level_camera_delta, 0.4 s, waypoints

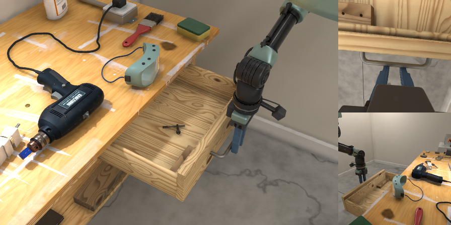R 197 764 698, -1 100 0, 51 0 86, 22. Camera 1522, 1 68 73, 100 -2 0

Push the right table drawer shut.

R440503536513501521501
